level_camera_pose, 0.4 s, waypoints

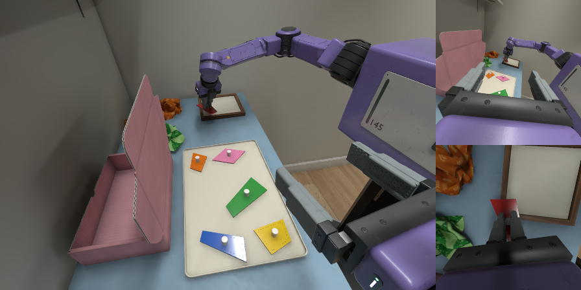R -73 430 797, -17 92 36, 91 1 41, 14. L 116 182 163, -31 8 95, 95 -5 32, 94. Base. Camera 516, -4 65 76, 100 6 0
R482607449483592536591501541014 L529545291469508595595495532094 B500500500

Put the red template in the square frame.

R481609461497592539600500508000
